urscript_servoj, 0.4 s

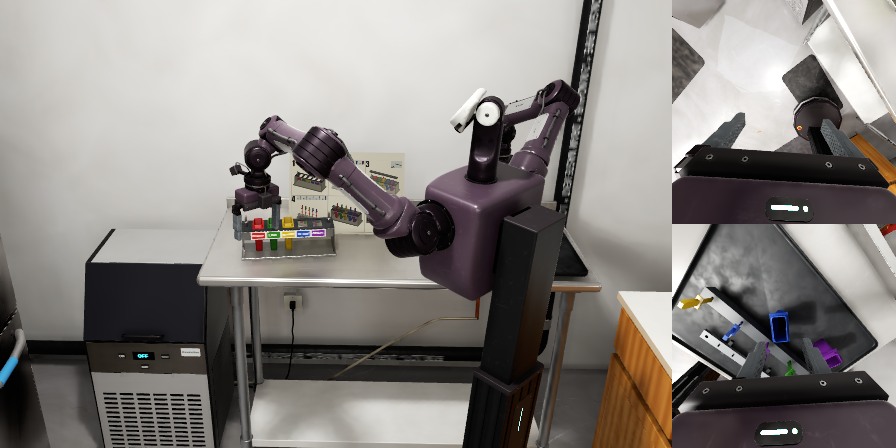R joints -9 132 -26 94 -51 40 -82, 315 -589 187, 1 1 -100, 5 -100 -1, 52. L joints -28 142 26 94 -74 41 123, 441 349 297, 3 5 -100, -2 -100 -5, 110. Torso joints 809. Base. Camera -872 1307 1067, 66 -62 -42, -69 -73 0
servoj([-0.1568, 2.3108, -0.4614, 1.6398, -0.8839, 0.6945, -1.4319]) # right
rq_move(135) # right
servoj([-0.4888, 2.4808, 0.4615, 1.6358, -1.2995, 0.7238, 2.1484]) # left
rq_move(0) # left
set_torso([0.809])
set_base([0.000, 0.000, 0.0000])

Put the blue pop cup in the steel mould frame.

servoj([-0.1759, 2.3243, -0.4668, 1.6430, -0.8601, 0.7061, -1.4160]) # right
servoj([-0.4957, 2.4801, 0.4596, 1.6245, -1.3003, 0.7322, 2.1412]) # left
set_base([0.001, 0.000, 0.0005])
